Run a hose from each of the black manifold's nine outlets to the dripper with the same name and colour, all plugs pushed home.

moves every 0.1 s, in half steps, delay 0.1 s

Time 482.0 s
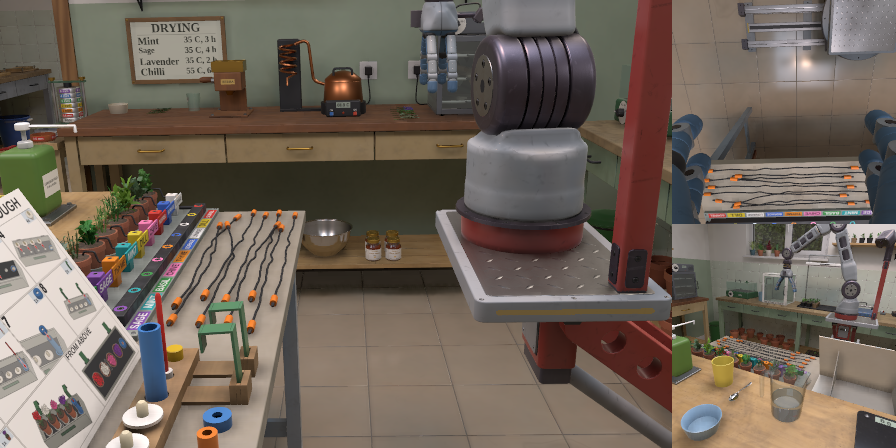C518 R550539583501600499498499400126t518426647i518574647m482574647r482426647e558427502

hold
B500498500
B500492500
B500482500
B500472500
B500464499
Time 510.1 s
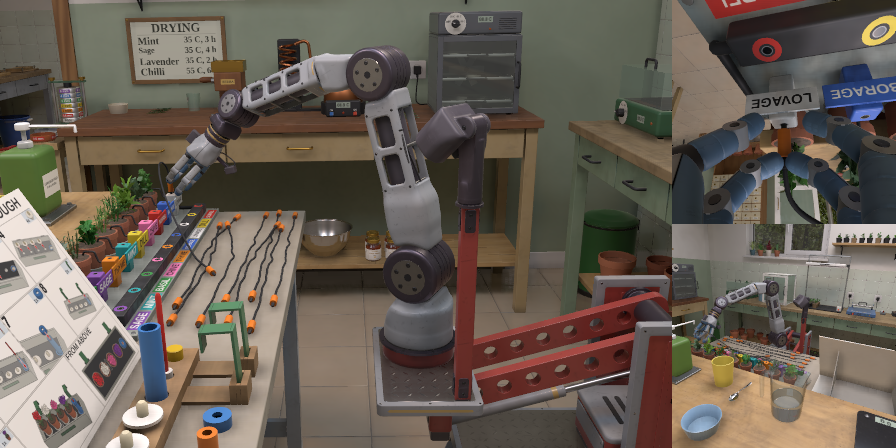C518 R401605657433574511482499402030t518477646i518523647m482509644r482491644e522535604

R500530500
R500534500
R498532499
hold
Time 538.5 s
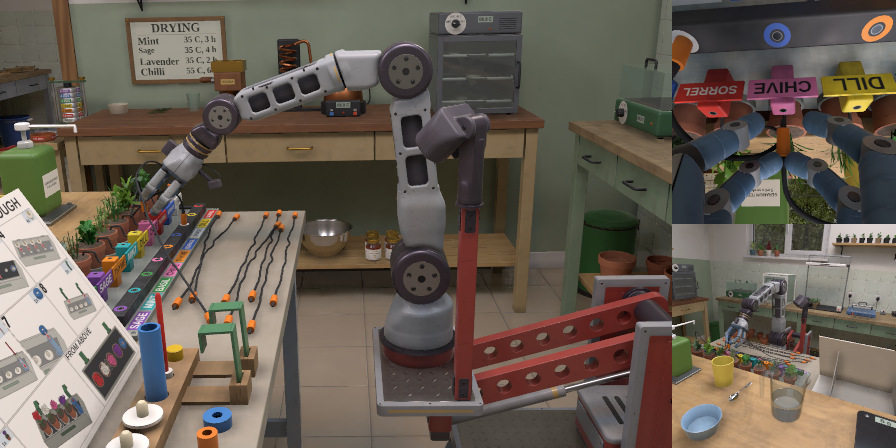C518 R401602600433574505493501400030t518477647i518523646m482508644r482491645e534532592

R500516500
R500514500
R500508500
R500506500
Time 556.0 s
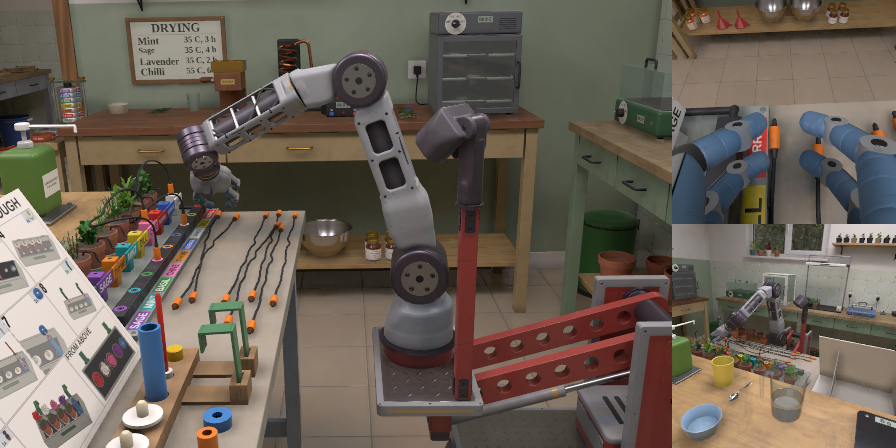C518 R428613653503564576600500496026t518479647i518521646m482521647r482479647e513537595

hold
R500506509501500512500t500502500i500499500m500498500r500502500
R502512517500498521500t500505500i500496500m500495500r500505500
R504516522500496525500t500505500m500495500r500505500
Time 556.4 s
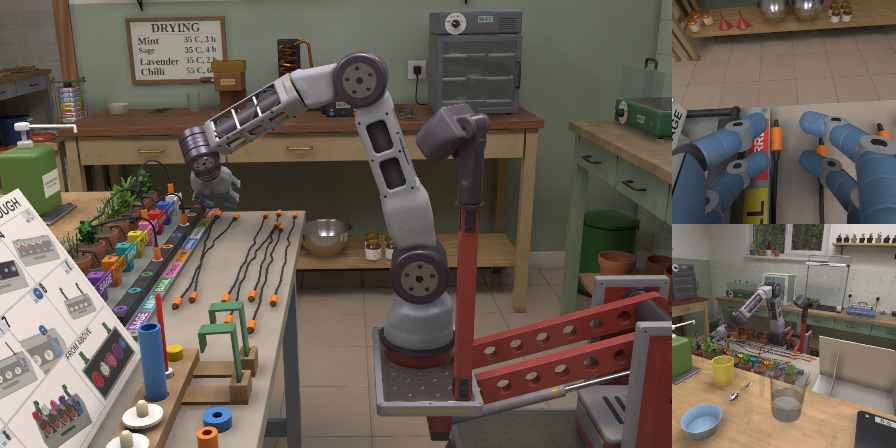C518 R427614654500564577600505496024t518480647i518520646m482520647r482480647e513537595

R504516522501496528500t500505500i500496500m500495500r500505500
R503516524501498528500t500504500i500495500m500496500r500504500
R504516522500498525500t500504499i500495499m500494498r500506498
R501516514501498516500t500512495i500483493m500482492r500518492
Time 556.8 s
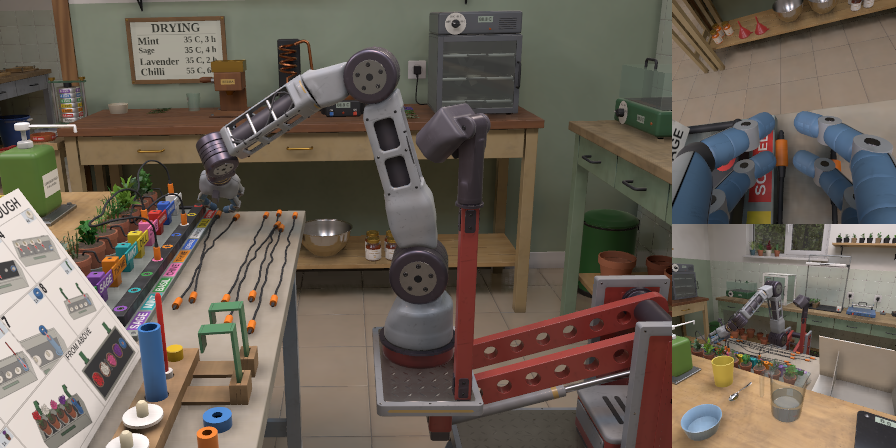C518 R428617659486563577597523498013t518486647i518515646m482515647r482486647e519535596

R503516506t500500501i500499500m500499500r500501500
R509508500t500497501r500496502
R521502500m500507503r500493503
R527502501r500494503
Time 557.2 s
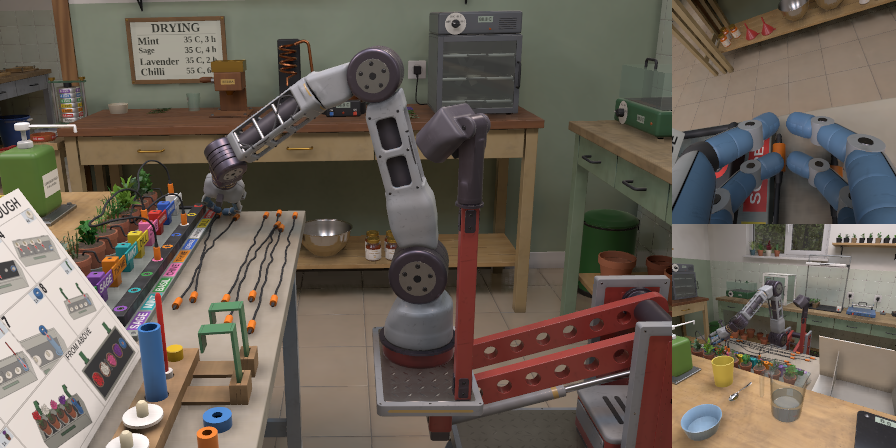C518 R429620660483562577596528499007t518488646i518511646m482511646r482490645e520535596

R527502501r500496502
R516498499m500503501r500499500
R500494500m500505502
R482500500
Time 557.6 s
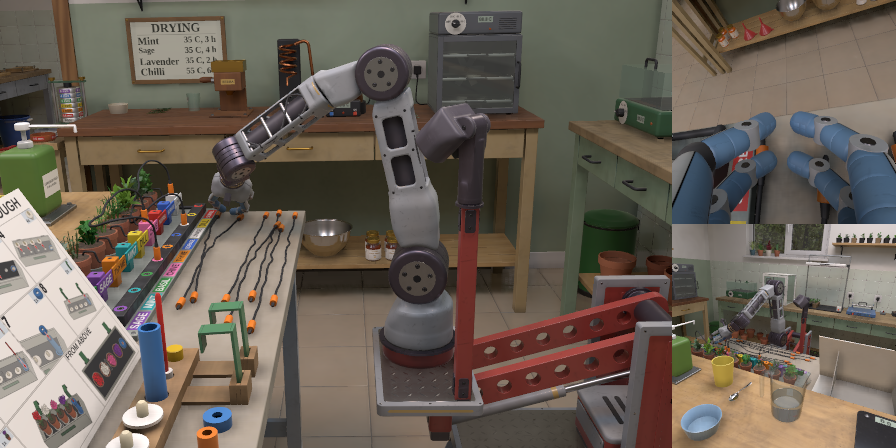C518 R433619660483562577596528499011t518486646i518513646m482511646r482486647e525534595

R472508501501500498500
R478512499500500487500m500500499
R491510500499500477500m500499499
R510508498499498493500
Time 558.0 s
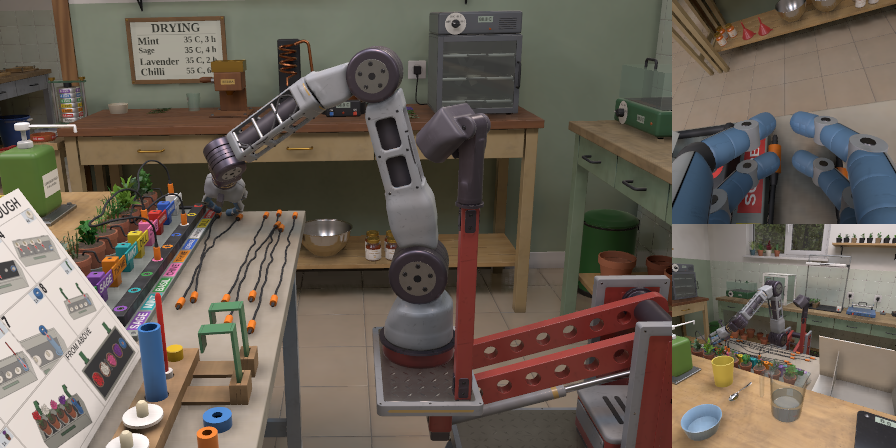C518 R429620660486562577597523499011t518486646i518513646m482514647r482489645e520535596

R525506500500498513500r500497502
R536500501500500518500r500495503
R534498500m500502501r500499501
R518492500
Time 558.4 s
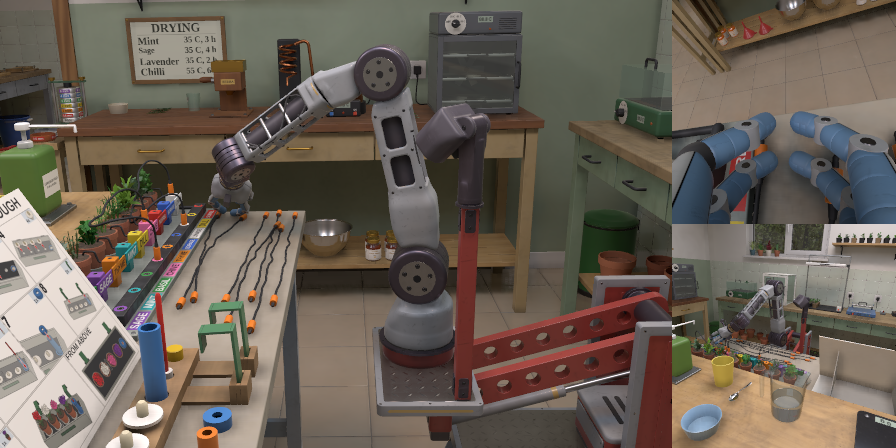C518 R434620660483562577596528499011t518486646i518513646m482512646r482486647e524534596

R501488498501500498500
R485488494501500485500
R476492490500500470500
R471496487500500462500
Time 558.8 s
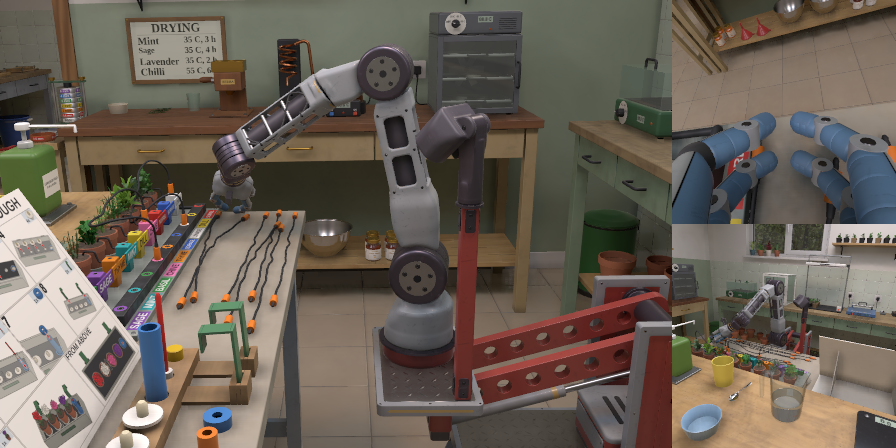C518 R434618659486563577598522500011t518486646i518513646m482513646r482486647e525534595

R474494486500500462500
R482496491500500475500
hold
R500500500
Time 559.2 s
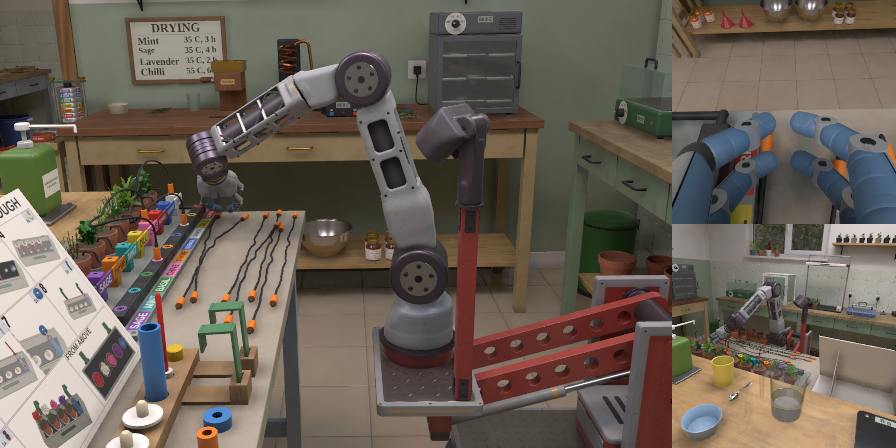C518 R430617657500564577600500500011t518486646i518513646m482513646r482486647e514536596

hold
hold
hold
hold
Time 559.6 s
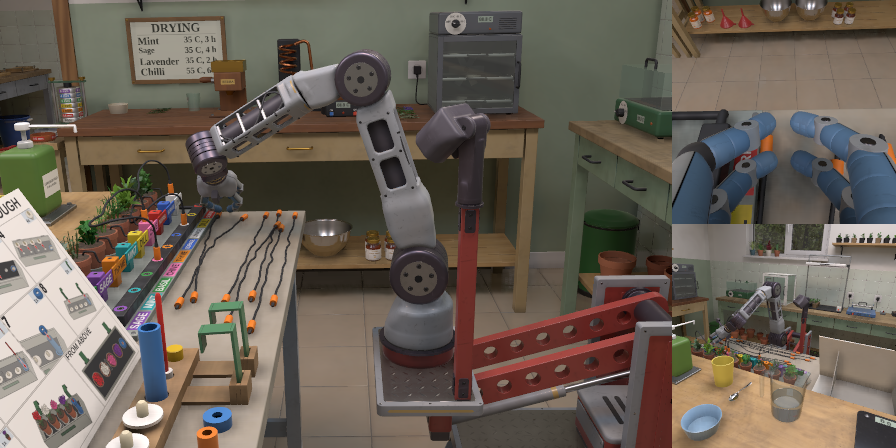C518 R430617657500564577600500500011t518486646i518513646m482513646r482486647e514536596

hold
hold
R497494496t500498500i500502500m500503500r500498500
R493486492t500494500i500506500m500506500r500495500
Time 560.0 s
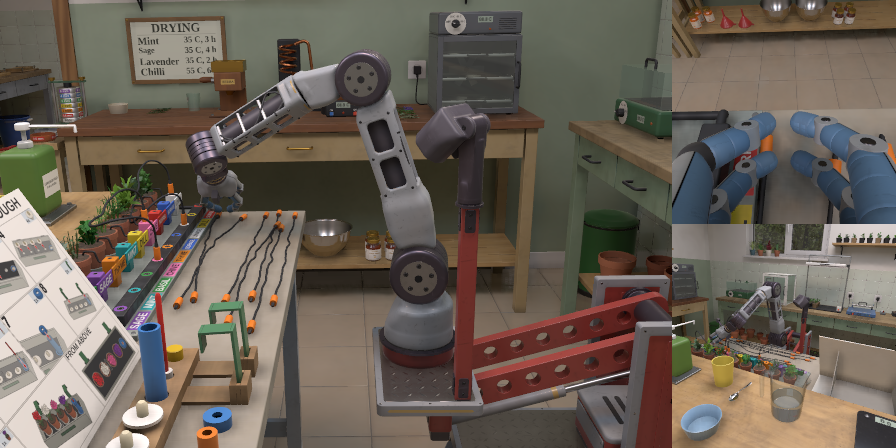C518 R430617657500564577600501500011t518486646i518513646m482513646r482486647e514536596

R490478485t500493500i500507500m500507500r500493500
R486476484501500498500
R486482484
R489494487
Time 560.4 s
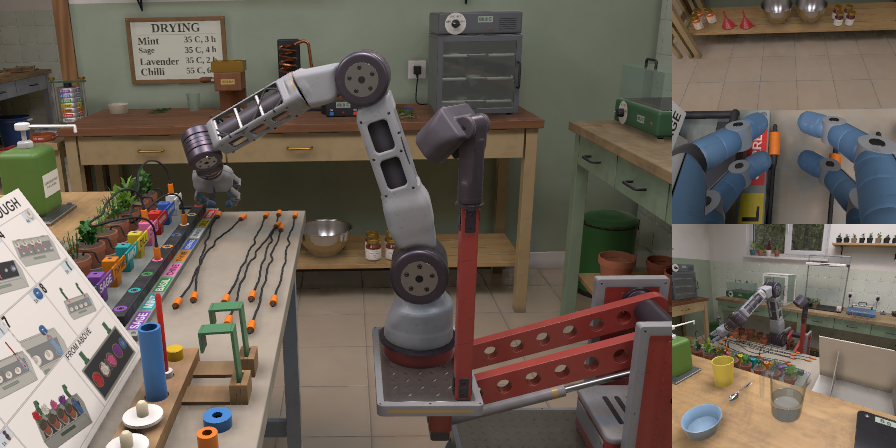C518 R427613654500564577600500500025t518479646i518520646m482520647r482480647e514536595

R493498492
hold
R500500500
hold
hold
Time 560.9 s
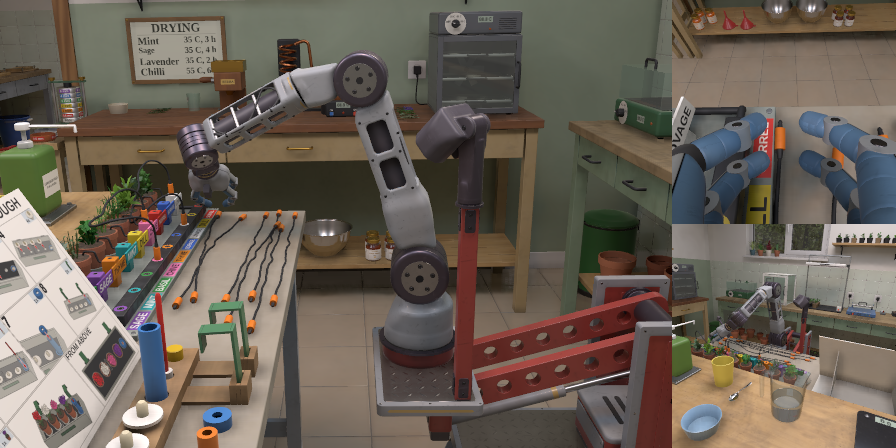C518 R426612653500564577600500500025t518479646i518520646m482520647r482479647e513537595

hold
R500504504t500501500i500499500m500498500r500502500
R498508508497500501500t500504500i500496500m500495500r500506500
R497510510
R497510510t500504500i500496500m500495500r500506500
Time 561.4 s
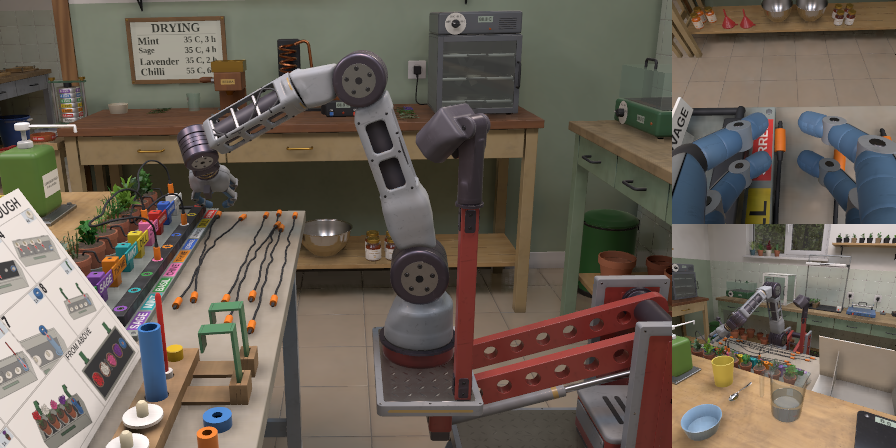C518 R426613654500565576600500499021t518481646i518519646m482518647r482482647e513537595

R497510510t500504500i500496500m500496500
R498510508500502500500t500504499i500494498m500493498r500507497
R499508506t500514494i500479491m500479490r500522490
R500510504t500501500i500499500m500500501r500499500
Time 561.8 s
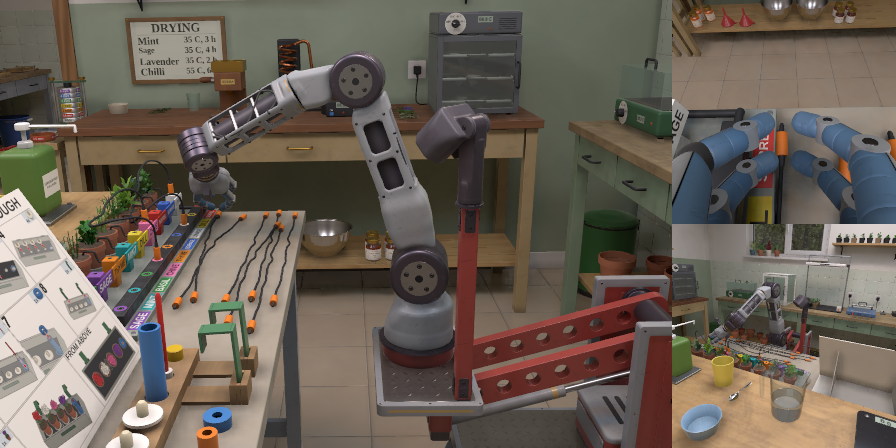C518 R426616656501565576600500499006t518488645i518510644m482508644r482492644e511537596

R500514504t500505499i500493498m500493498r500507498
R500522504t500495503i500508504m500507503r500492503
R500520504
R501516503m500506502
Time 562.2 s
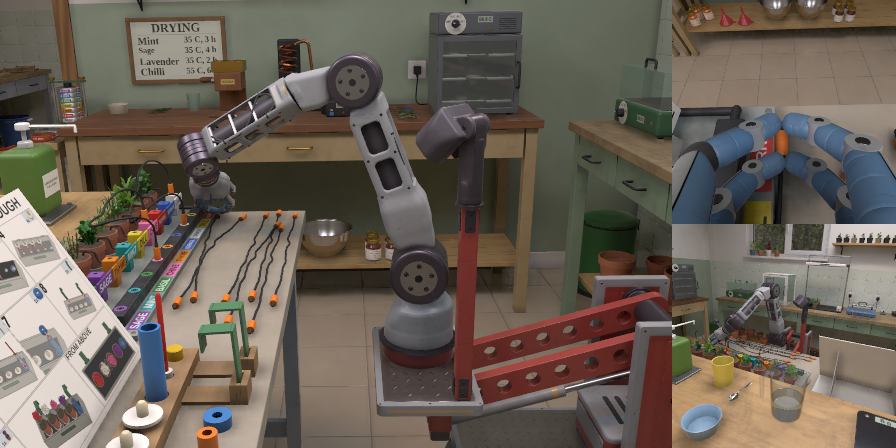C518 R426619656501565576600500499006t518489646i518510645m482510646r482493645e510538597

R497512501r500493503
Rr500491502
Rr500490503
Rr500488503
Rr500487503
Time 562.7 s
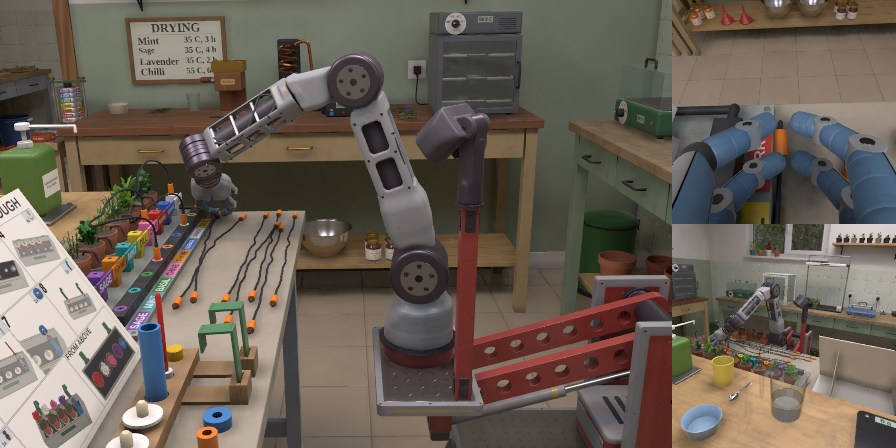C518 R426619656500565576600501499010t518487647i518513646m482513647r482493645e510537597

Rt500490500i500510500m500483492r500501501
Rm500482491r500514491
Rr500516491
Rm500487492r500514491
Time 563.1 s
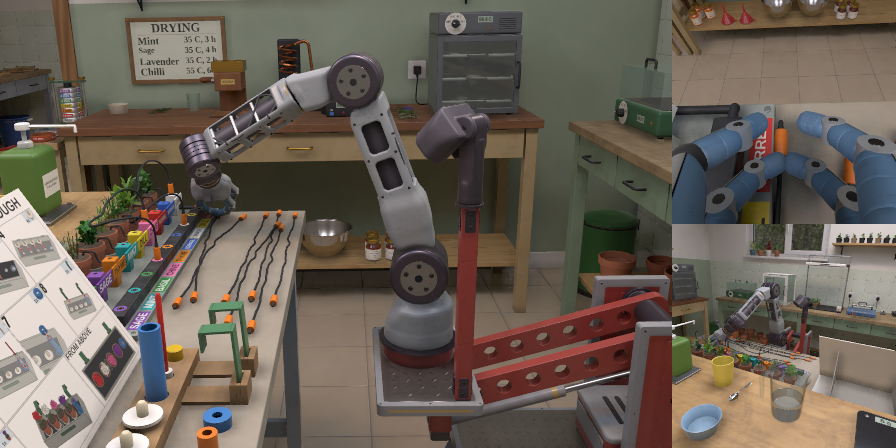C518 R426619656500565576600501499026t518479647i518520646m482506644r482495644e510537597

Rr500513492
Rm500486491
Rr500514491
Rm500485491
hold
Rm500484490
Rr500514491
Rm500484491
hold
Rt500502500i500498500m500510504r500489502
Rm500514505r500476505
Rt500502500r500472505
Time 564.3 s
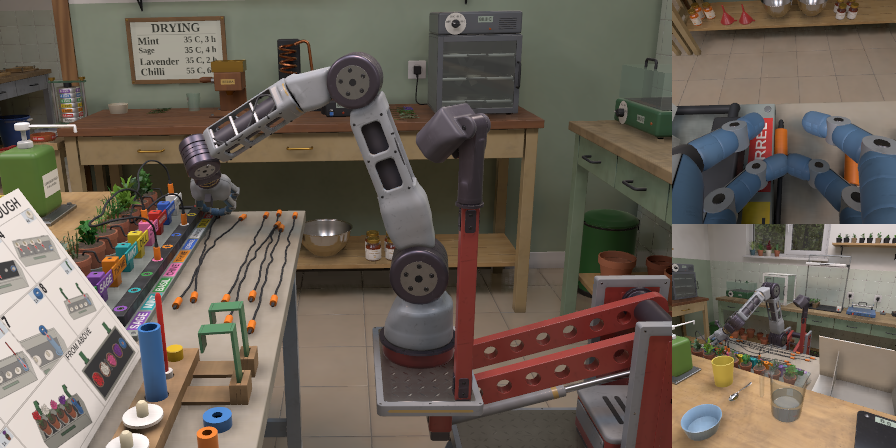C518 R426620656500565576600501499029t518477647i518522646m482508642r482497642e510538597

Rr500469506
R494504499r500469505
R491494495r500468505
R490482493r500468504
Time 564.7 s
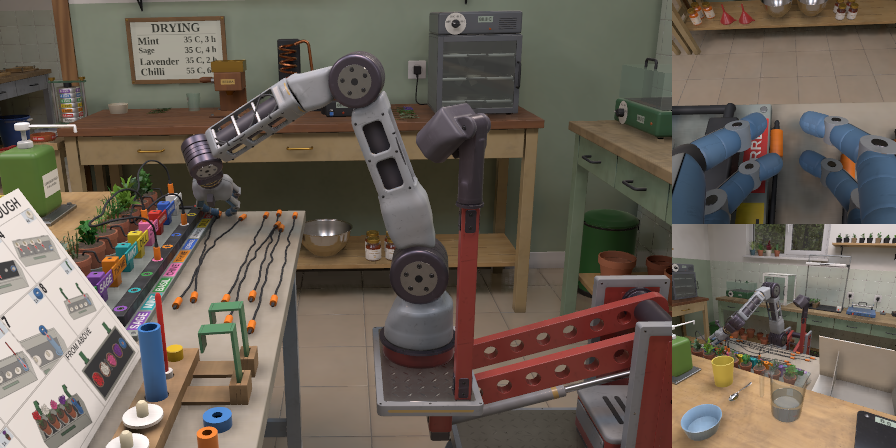C518 R427620657500565576600501499026t518479646i518521646m482521647r482490644e511537597

R491466486m500499500r500469503
R494458481r500472502
R497466480r500481502
R499480484r500495501
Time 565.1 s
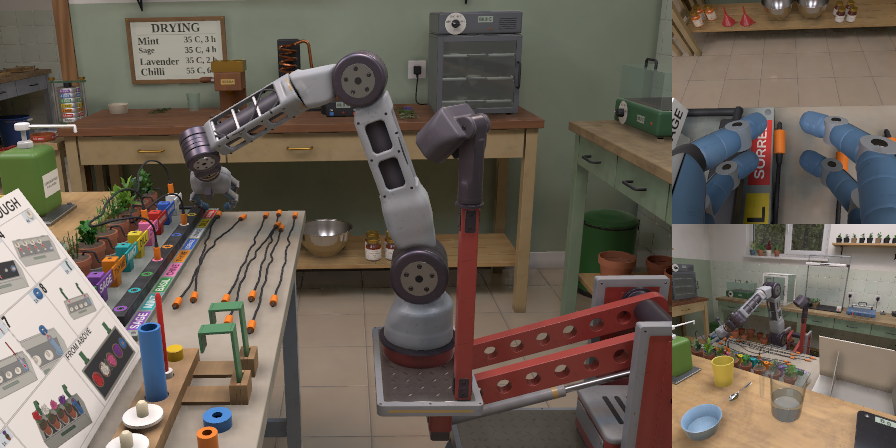C518 R426614654500565576600500499026t518479647i518521646m482521647r482467648e513537596

R502492492r500515499
R502496496r500520498
Rr500517498
hold
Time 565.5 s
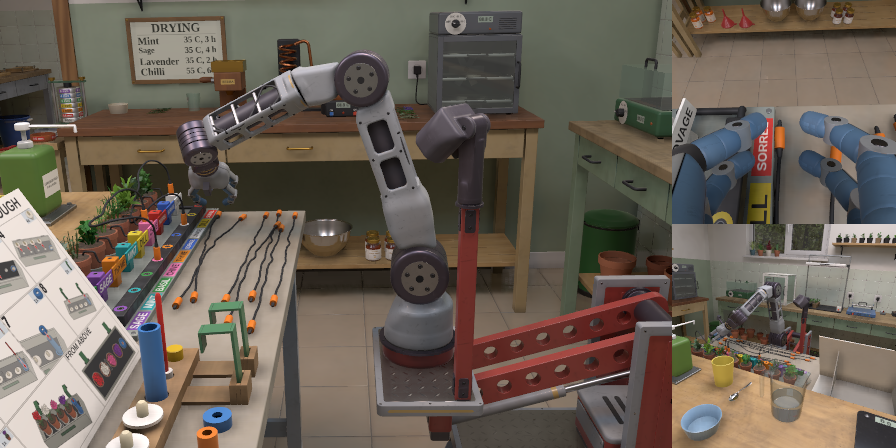C518 R426611652501565576600500499026t518479647i518521646m482520646r482470648e514536595

Rr500504500
R498502504t500503500i500497500m500497500
R498508508503500499500t500505500i500496500m500495500r500505500
R496512512t500505500i500496500r500505500
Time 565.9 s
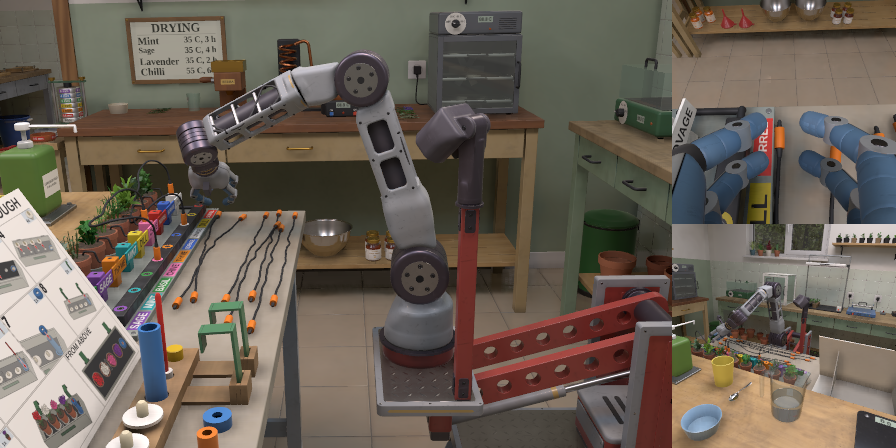C518 R426611652501565576600500499023t518481647i518520646m482519647r482479647e513537595

R498512512t500505500i500496500m500495500r500505500
R498512512i500496500r500505500
R497512510t500508497i500488496m500488496r500512496
R496514507t500501500i500500501m500499500r500501500
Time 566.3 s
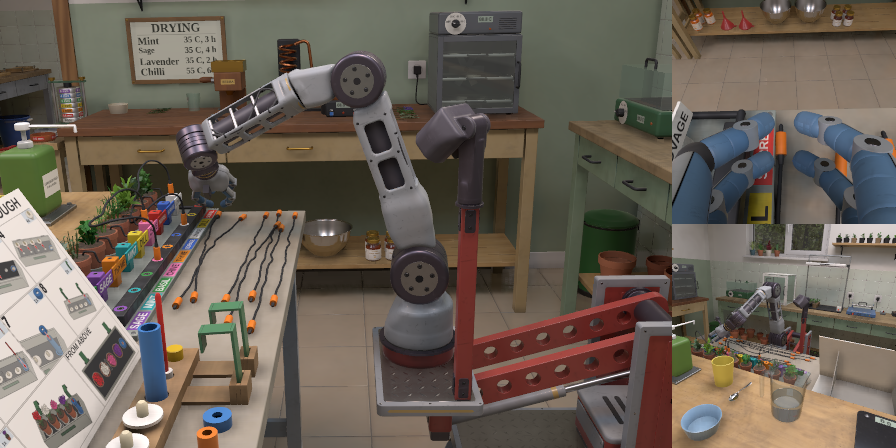C518 R426613655501564577600500499014t518486647i518516646m482514647r482484647e512537596

R499512506t500502499i500497499m500497499r500504499
R500516504t500497502i500503502m500505502r500497502
R500520504t500498501m500503501
R500522504
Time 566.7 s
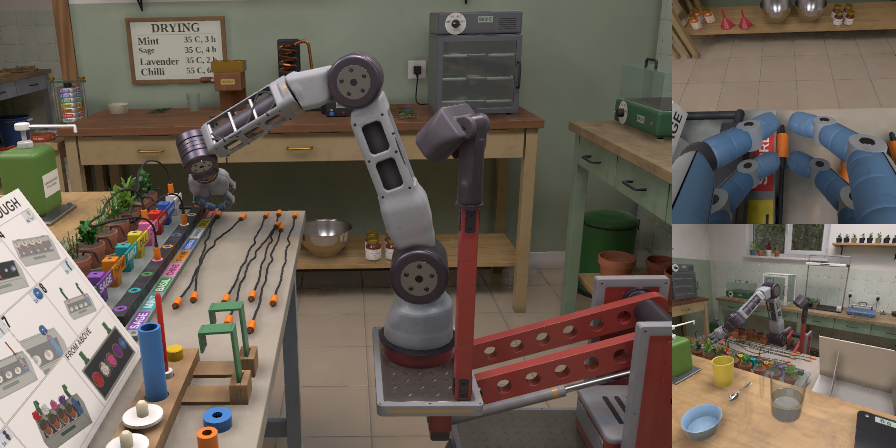C518 R425616656501564577600500499007t518489646i518512646m482510646r482489646e510537596

R500520504
R498516504r500495501
Rr500492502
Rr500490502
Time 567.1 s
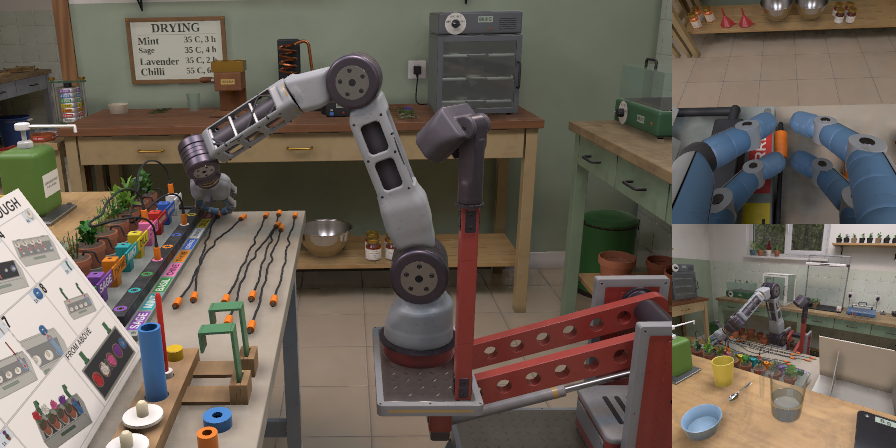C518 R426619657500564577600501499010t518487647i518513647m482513646r482494645e510538596

Rr500488503
Rr500487503
Rt500490500i500510500m500490497r500501501
Rm500482491r500508496
Rt500492500r500516490
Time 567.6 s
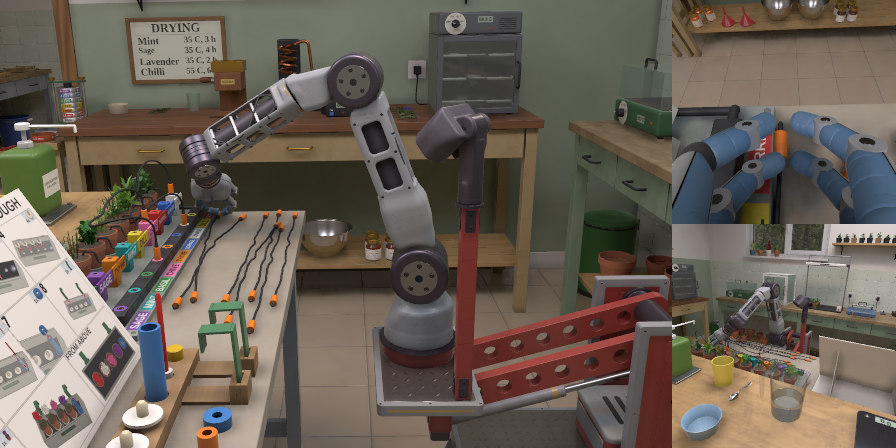C518 R426619657500565576600501499013t518485647i518514647m482512646r482493645e510537597

Rm500487492r500514491
Rm500486492
R497506501m500485491r500513492
hold
Rr500514491
Rm500484491
Rr500514491
Rm500484491
Rr500514491
hold
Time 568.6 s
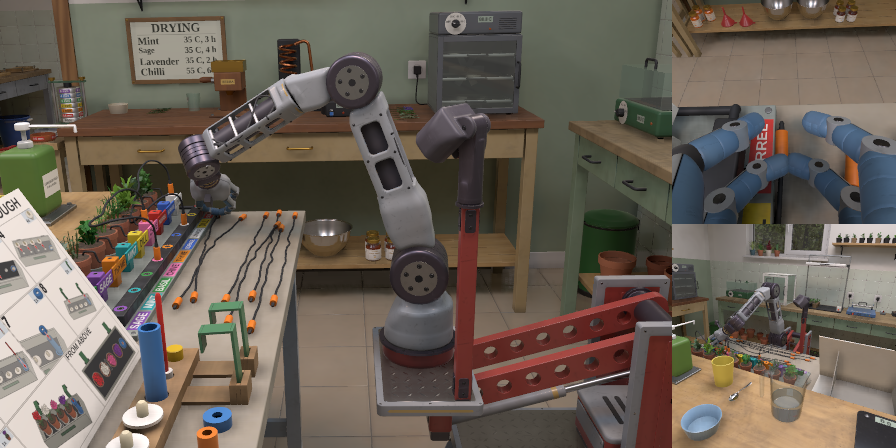C518 R426619657500564576600501499030t518477647i518523647m482508643r482498642e510538597

Rm500484491
Rt500502500i500498500m500513504r500477505
Rr500473506
Rm500513504r500469506
Rr500468505
R492500498m500502500r500468504
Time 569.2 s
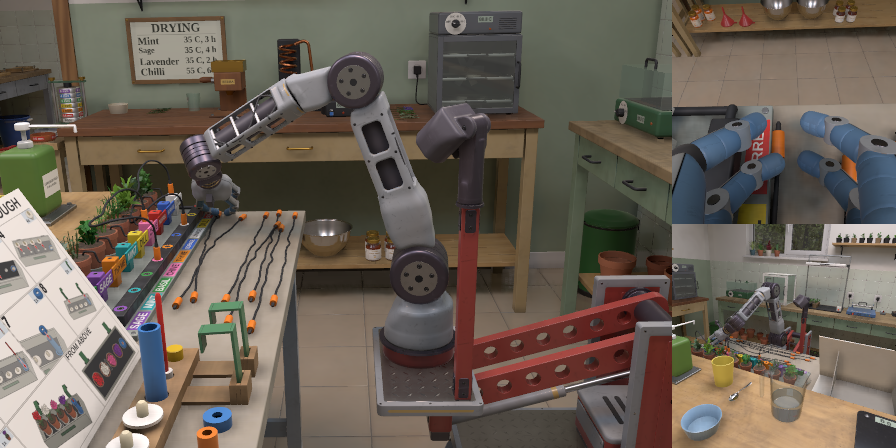C518 R427619657500565576600501499026t518479647i518521647m482521647r482491644e511537597

R491490495r500467504
R490474488r500467504
R491460482r500469503
R495458479r500472502
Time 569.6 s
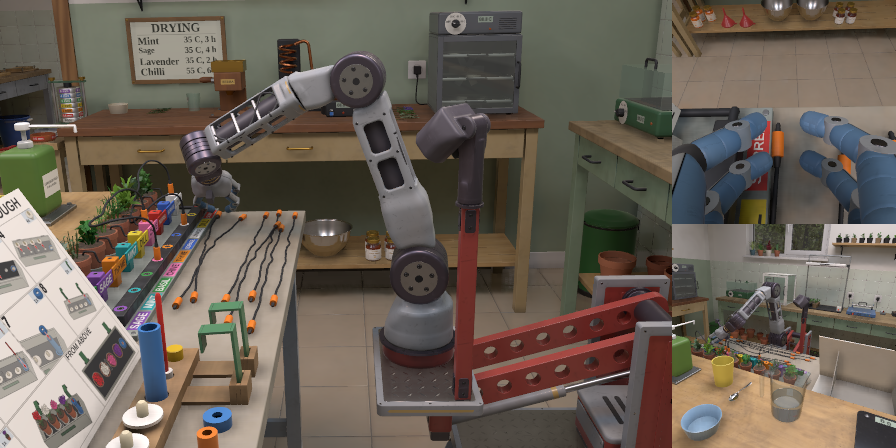C518 R426616655500564577600500500026t518479647i518521647m482521646r482476647e512537596

R499472481r500485500
R500486487r500506500
Rr500519499
Rr500522499
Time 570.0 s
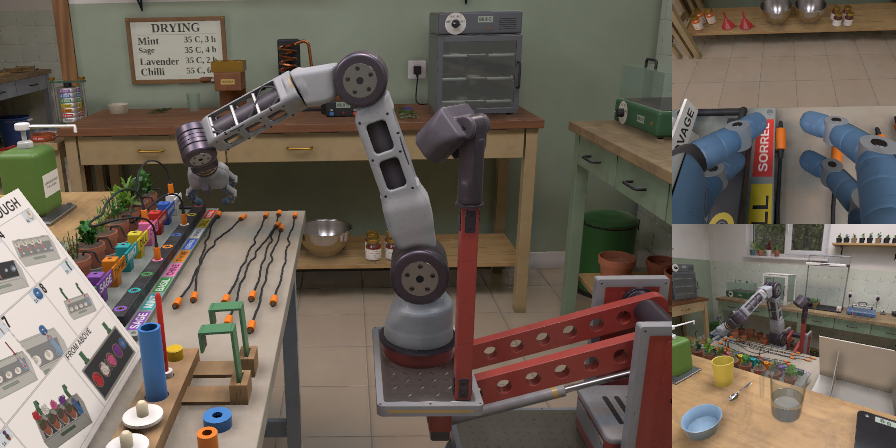C518 R426611652501564577600500499026t518479647i518521647m482521646r482460648e513537595

hold
Rr500508499
Rt500502500i500498500m500499500r500502499
R500504504t500505500i500495500m500496500r500504500
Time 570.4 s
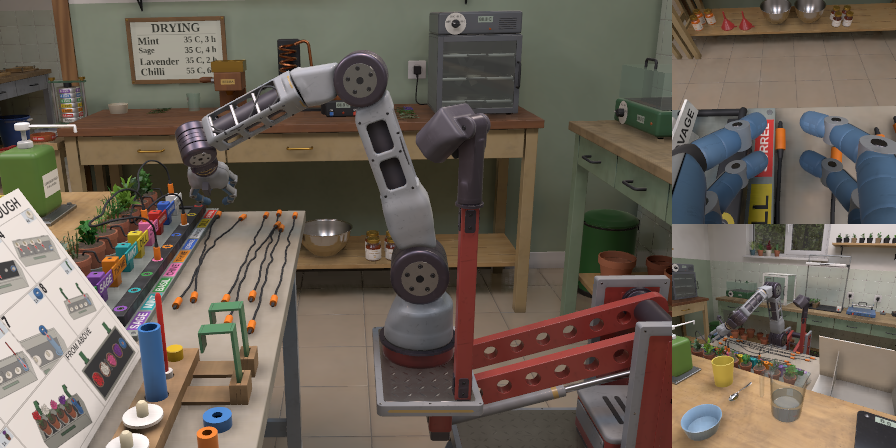C518 R426611652501564577600500499025t518479647i518521647m482521646r482479647e513537595

R500508509t500505500r500505500
R499512511t500505500i500495500m500496500
R499512511t500504500i500496500m500496500r500506500
R497512510t500501500i500499500m500499500r500502500
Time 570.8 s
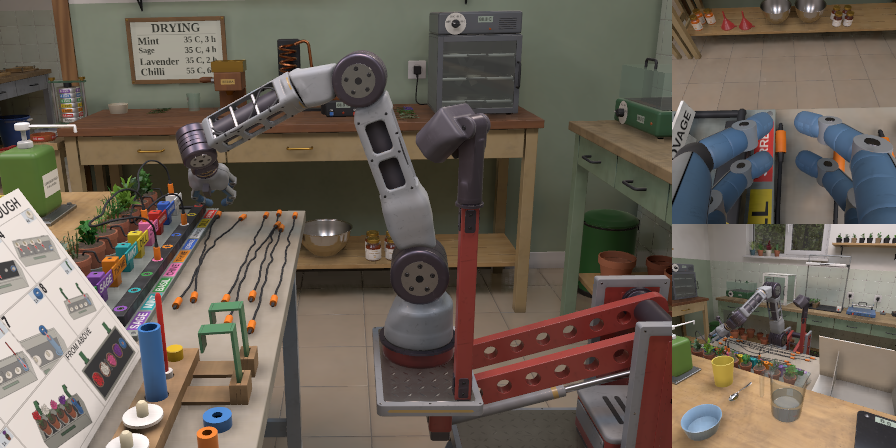C518 R426613654501564577600500499014t518485647i518515647m482516646r482483647e512537595

R498510508t500508497i500489496m500489496r500512496
R499512506t500501500i500499500m500499500r500502500
R499510506t500502499i500497499m500498499r500503499
R499512506t500497501i500504502m500503502r500497502
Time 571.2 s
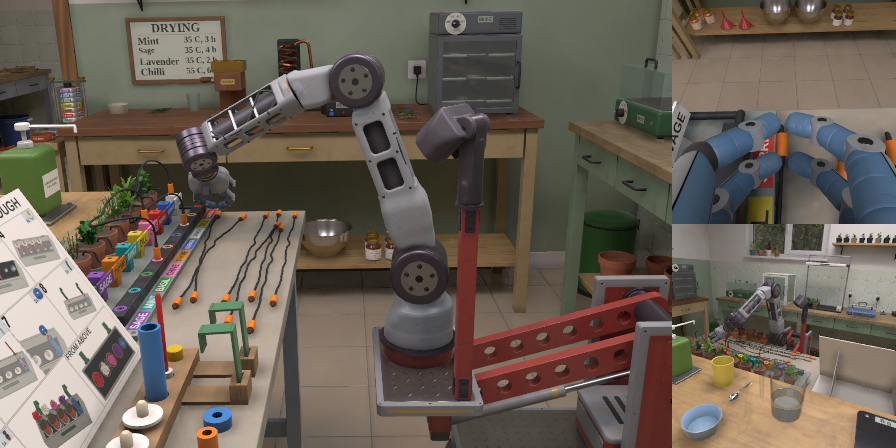C518 R426615655501564577600500499005t518489646i518510645m482511645r482490645e511537596

R500512504
R500518504t500498501r500498501
R500520504
R500520504
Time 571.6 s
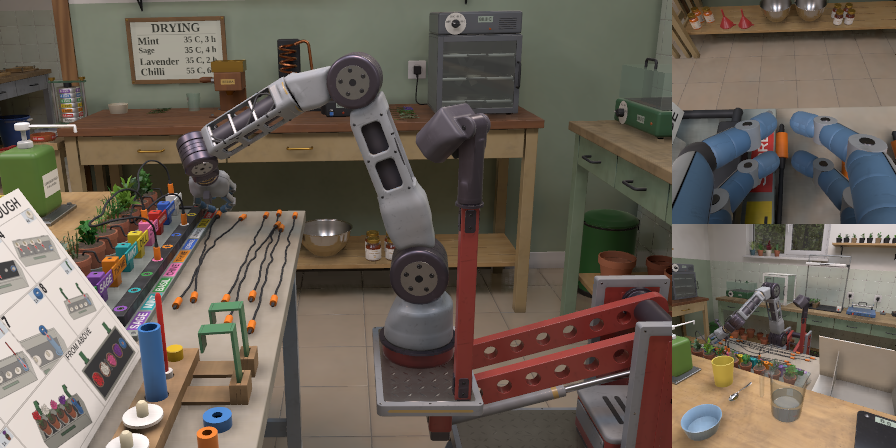C518 R426617656501564577600500499010t518487646i518513647m482514646r482489646e510538596

R498518504r500496501
R497514501500500500500r500493501
R497512501r500491502
Rr500489503
